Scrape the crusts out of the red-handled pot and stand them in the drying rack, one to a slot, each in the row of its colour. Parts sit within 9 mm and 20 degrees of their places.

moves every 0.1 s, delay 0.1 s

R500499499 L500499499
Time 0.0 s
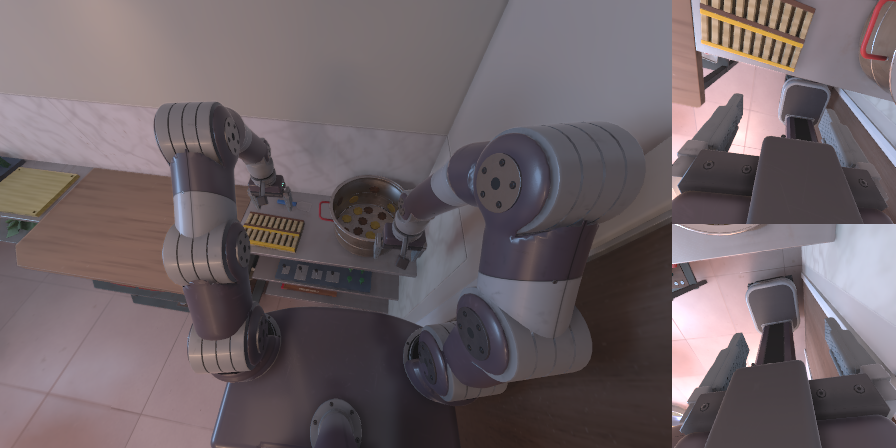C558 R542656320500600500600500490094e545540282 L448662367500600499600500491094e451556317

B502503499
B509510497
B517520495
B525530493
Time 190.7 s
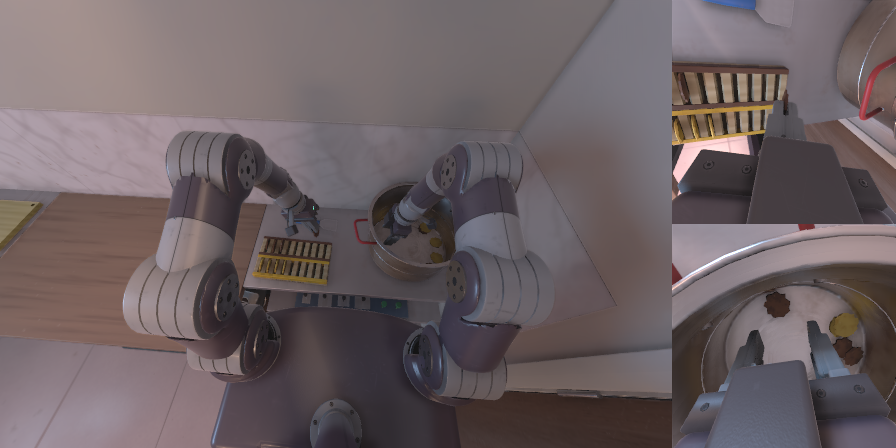C558 R545685352486599507504494600054e551568313 L476670348528596501595473483004e457559306

R503522499496496489500 L443528497499496519500
R503517499497497492500 L455524497499496518500
R502513499498498494500 L473517497499497515500
R502509498498499496500 L487509498500498510500
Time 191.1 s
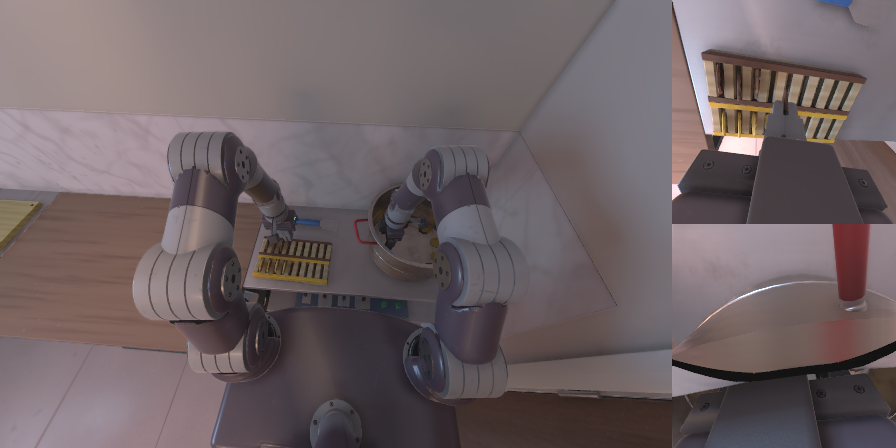C558 R547694352498600501499499600054e547575318 L457680347504600500599496488004e455563312

hold
R501500499500500499500
L500499499
hold
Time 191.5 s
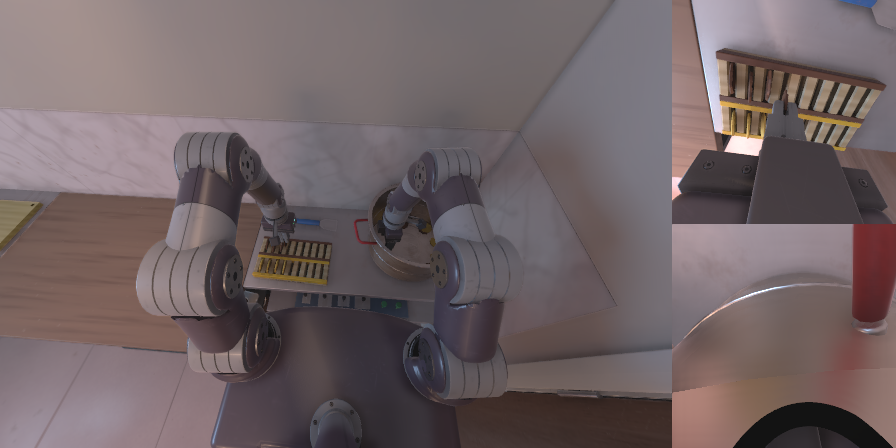C558 R547695352500600500499500600054e546576319 L456681348500600500599500488004e455563312

hold
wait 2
R500499498
hold
hold
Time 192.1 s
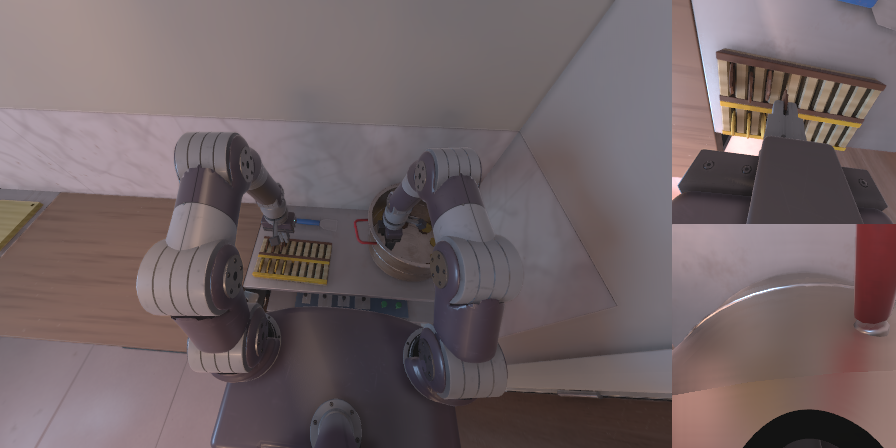C558 R547695352500600500499500600054e546576319 L456681348500600500599500488004e455564312

R501499499
hold
R500500499500500500460 L500501499
R497505499500500500460 L500508499
R495511499500500500460 L500515499
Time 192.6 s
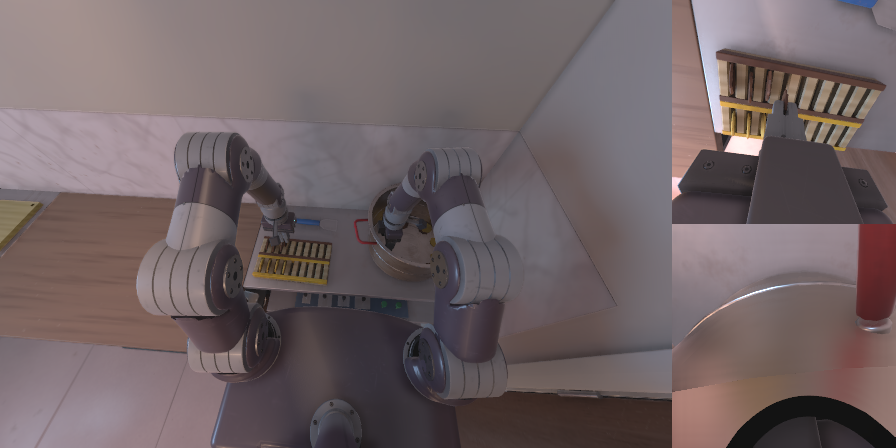C558 R547695352500600500499500600037e546577319 L456682348500600500599500488004e455565313

R496514499500500500487 L500519500
R498514500 L500520499
R499513499 L500518499
R500510498 L500514499500500501510
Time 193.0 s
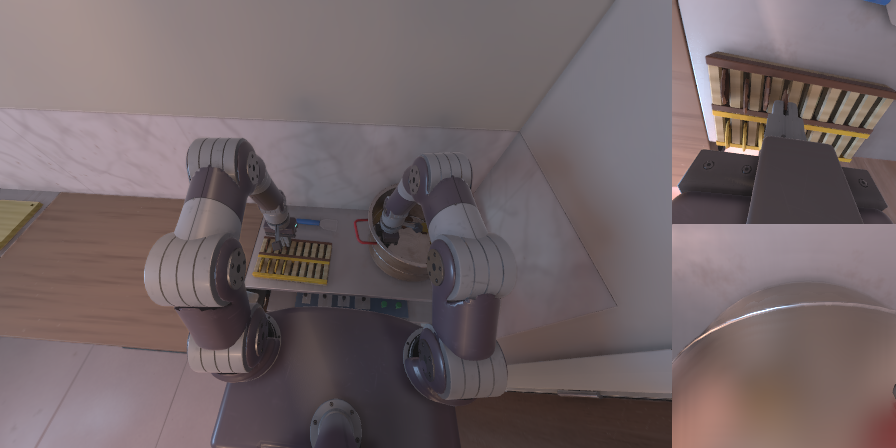C558 R545701352500600500499500600007e545582321 L456691347500600500599500488004e455571317

R500505499 L500508499500500501509
L500502499501500500500
L500499499
hold
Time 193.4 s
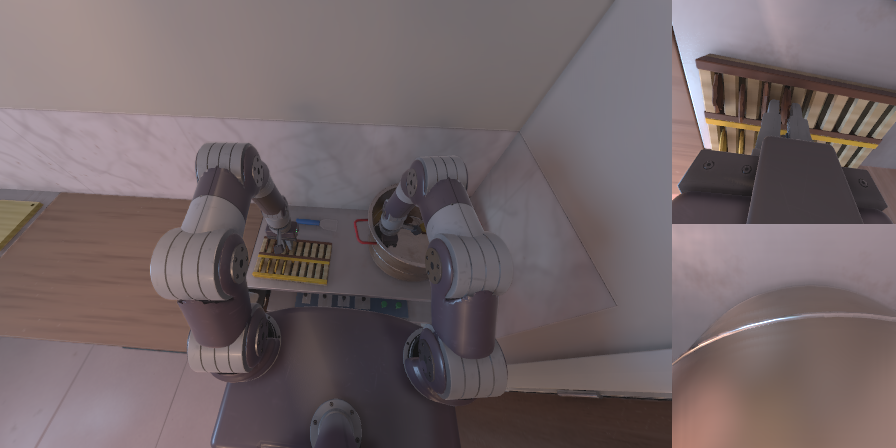C558 R545703352500600500499500600007e545583322 L456694348500600500599500488013e455573319

hold
R505501500 L503490500500501498500
R510501500 L506481500500501495500
R514501500 L515472501501501490500
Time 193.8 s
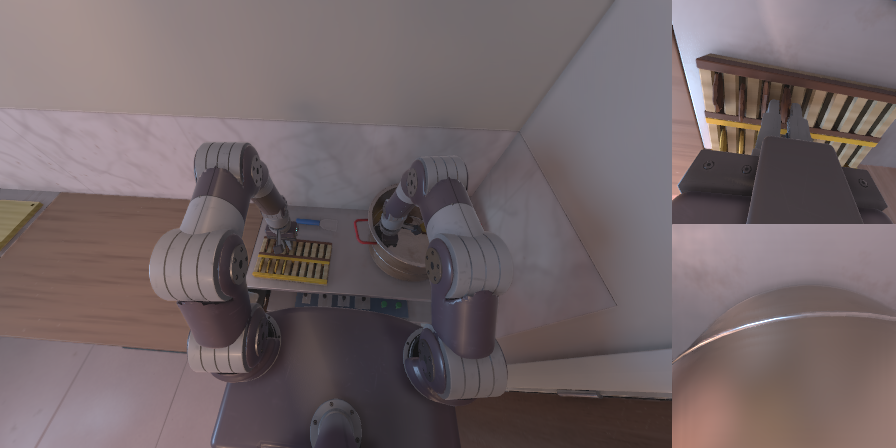C558 R546703352500600500498500600007e547583322 L457691348502600500599498487013e455570317

R515501499 L526466503502502485500
R514501499 L534464504502503483500
R512500499 L539464505502503483519
R508495500 L541464505502503483500
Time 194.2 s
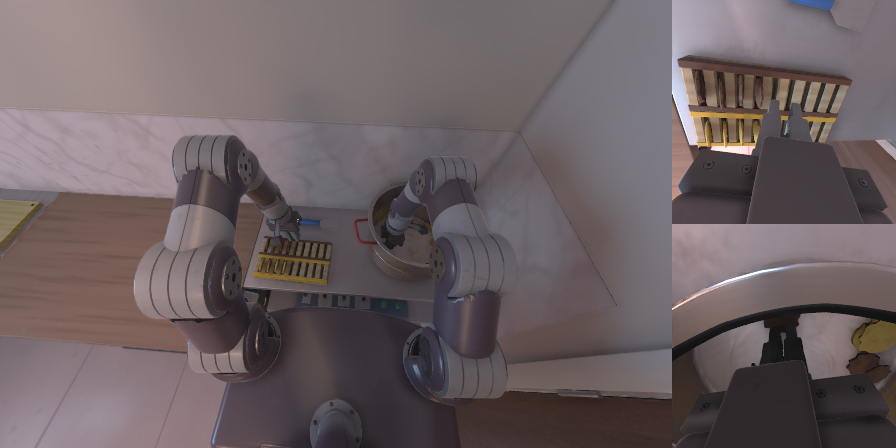C558 R552703353500600500498500600007e550583322 L468677349523597503596478484013e455562309

R502491499500500500540 L542464504503503482500
R495489499500500500540 L541463503503503481500
R489490498500500500540 L540461503503503481500
R486492498500500500515 L538461504503503480500
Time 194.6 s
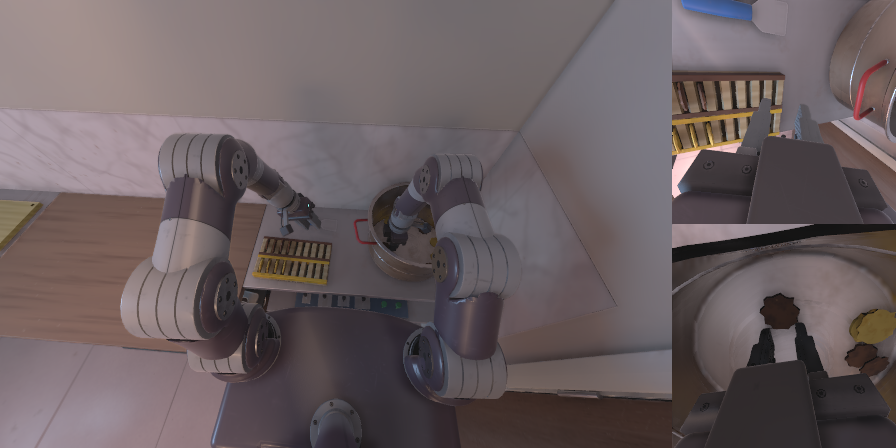C558 R551700353500600500498500600052e549580321 L485662351547588505587455479032e456557303

R487493498 L536464504503503481500
R492495499 L529472503503502485500
L521480501502501489500
L511489500501501493500
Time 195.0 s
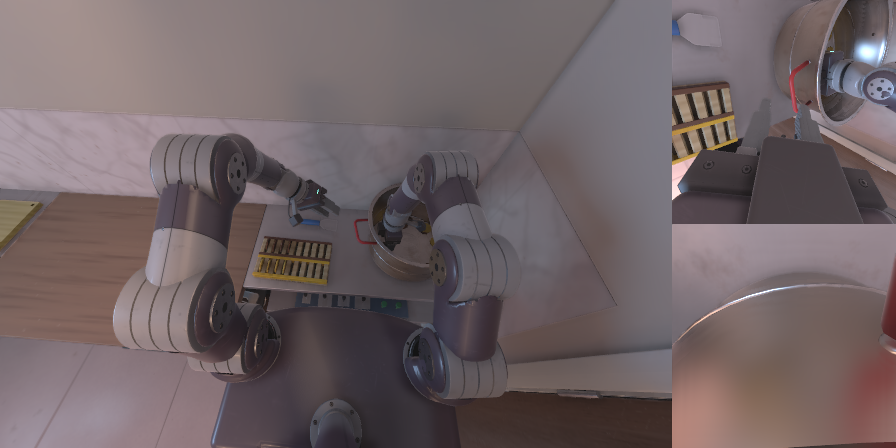C558 R547698352500600500499500600058e547578320 L499648353566575507573437474032e457556300

hold
hold
hold
R502499503500504500497
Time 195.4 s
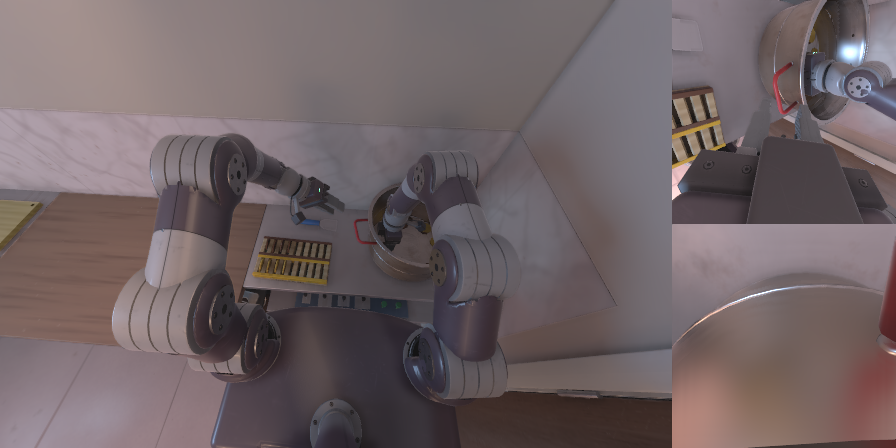C558 R547698352500600500499500600058e547578320 L501647353569572507571434473032e457556300

R505498508500508500500
R509497514500513500500
R512496520500518500500
R515495524500522500500
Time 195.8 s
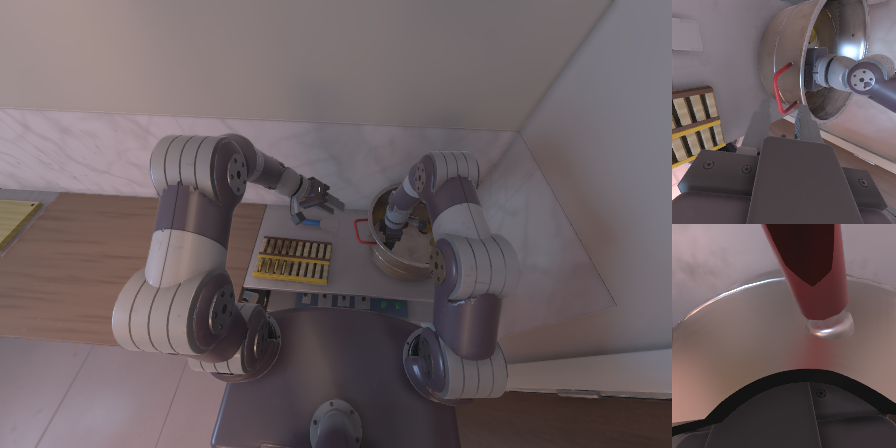C558 R550697357500600500514500599055e549580322 L501647353569572507570434473032e457556300

R516495527500524500500
R515495526501523499500
R513495522501520499500
R510496516501516500500
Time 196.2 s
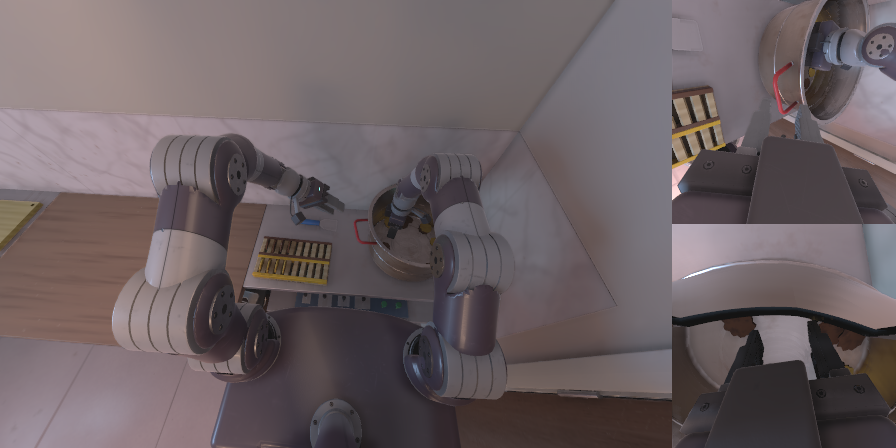C558 R557695368500600500546500589055e553584324 L501647353569572507571434473032e457556300

R507498510500510500500
R503498505500505500500
R501499501 L500499499
hold
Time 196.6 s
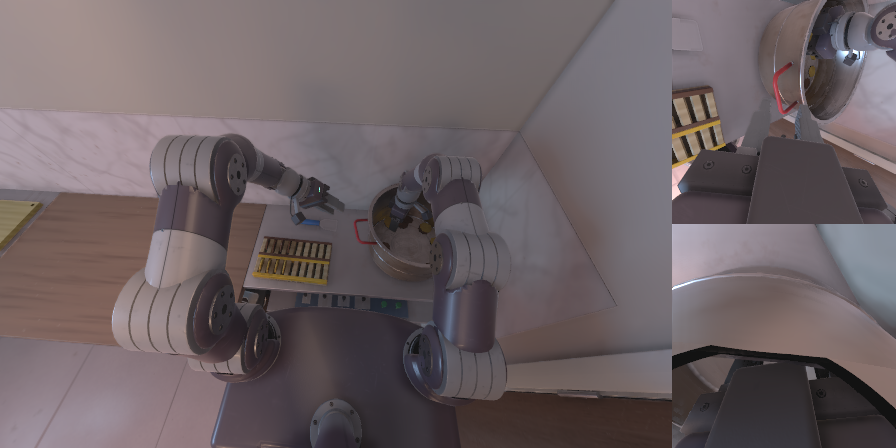C558 R559695372500600499558501582055e554586325 L501647353569572507571434473032e457556300

hold
R497499493500500500504
R493499486
R488498476
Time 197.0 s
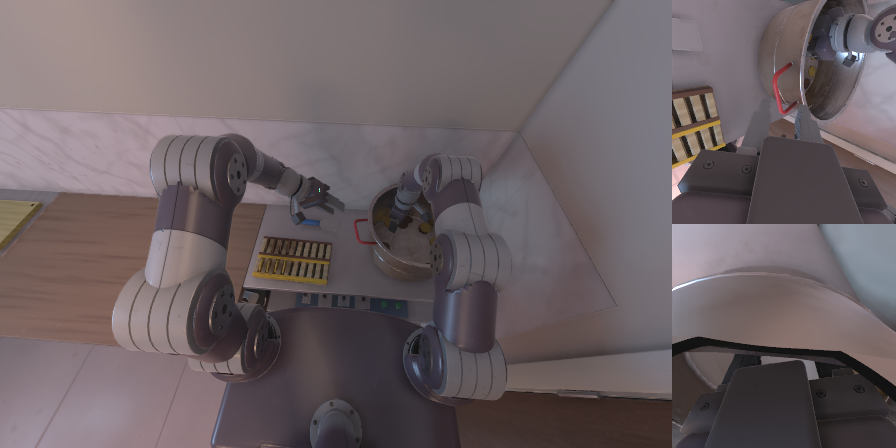C558 R558695370500600500558500581059e553585324 L501647353569572507571434473032e457556300

R484499469
R482499466
R483499467
R487499473
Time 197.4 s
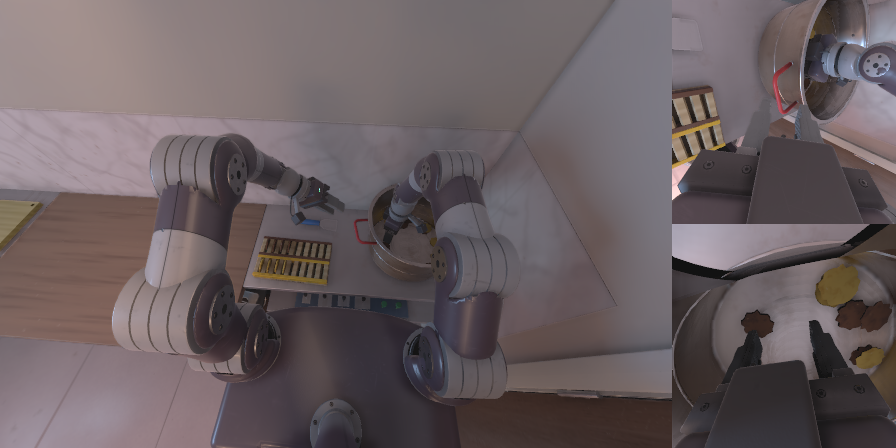C558 R551695357500600500558500582059e549578320 L501647353569572507570434473032e457556300

R492500482
R496500491500500500500
R498499496
hold
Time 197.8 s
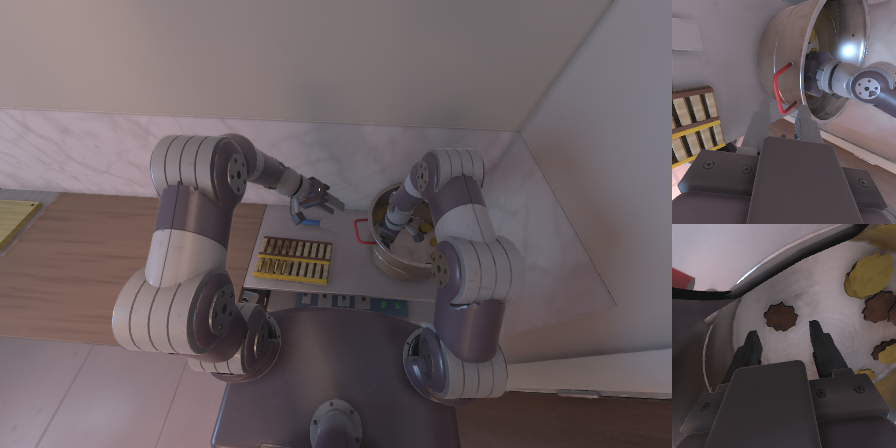C558 R548695352500600500558500582059e547576318 L501647353569572507570434473032e457556300

R500499499
R501499501500500500497
R504499506
R507499512
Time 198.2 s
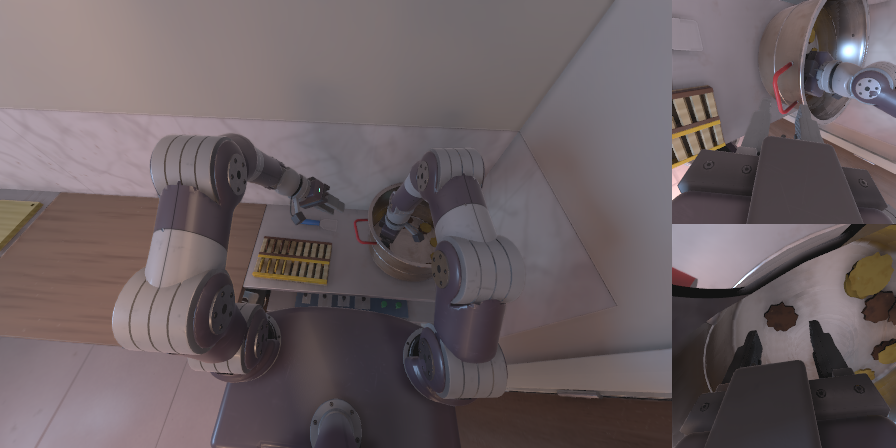C558 R549695353500600500558500582056e548576319 L501647353569572507570434473032e457556300

R512500521
R516500529
R517499532
R517499532
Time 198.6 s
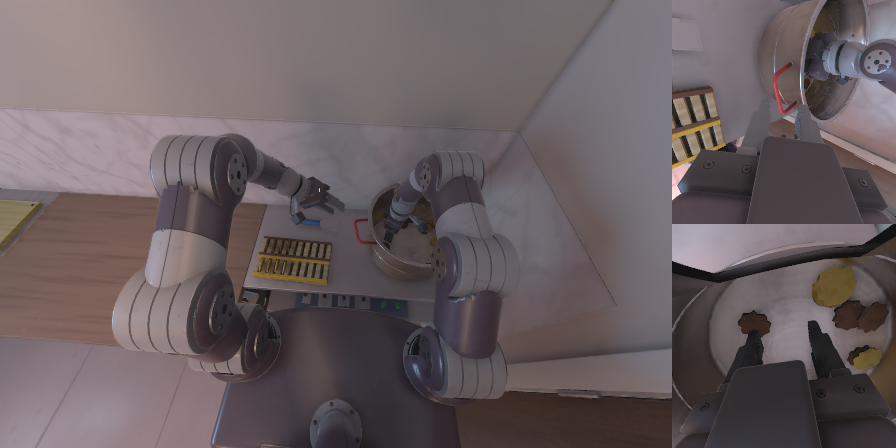C558 R555695364500600500558500582056e552582323 L501647353569572507571434473032e457556300

R514499525
R509499516
R504498508501499500500
hold
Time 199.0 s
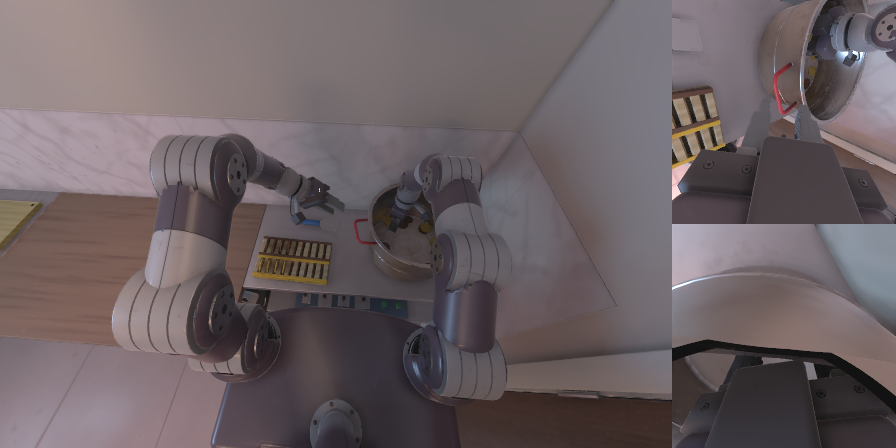C558 R559695372500600500557500582056e554586325 L501647353569572507571434473032e457556300

hold
hold
R497500493500500500503
R493500486
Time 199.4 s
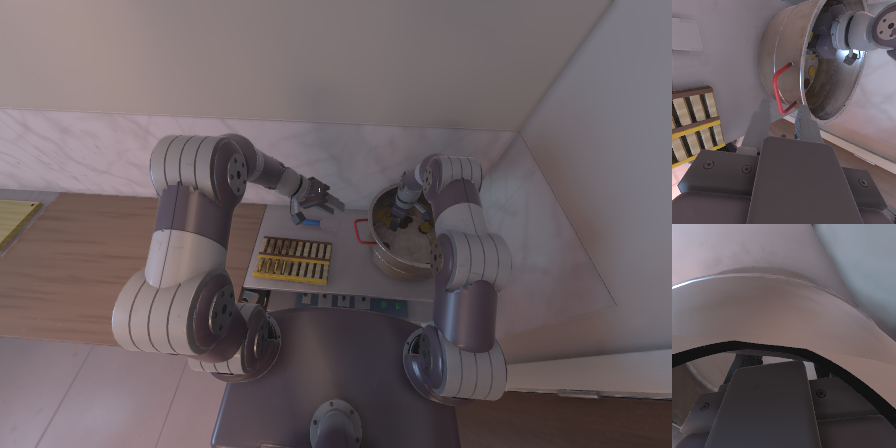C558 R559695371500600500557500582059e554586325 L501647353569572507571434473032e457556300

R488499476
R484498469
R482498466
R483499467
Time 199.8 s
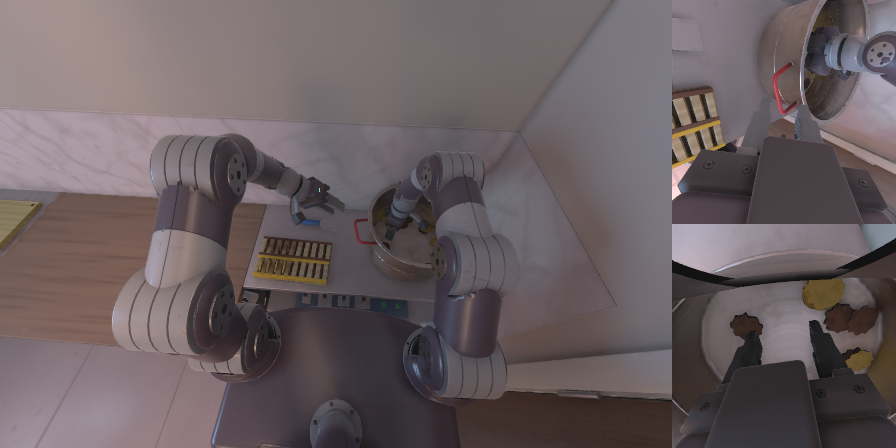C558 R553695360500600500557500582059e550579321 L501647353569572507570434473032e457556300

R486500473
R491500482
R495499491
hold
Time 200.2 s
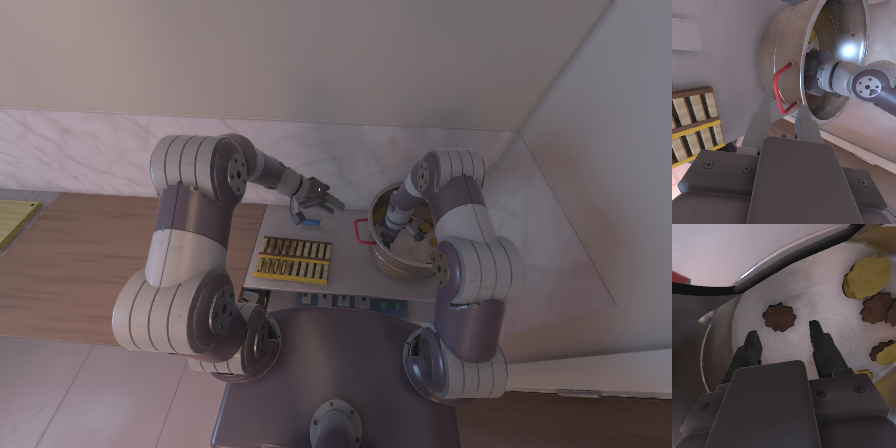C558 R548695352500600500557500582059e547576319 L501647353569572507570434473032e457556300

R500499498
hold
R501499500500500500497
R503499506
R507499513
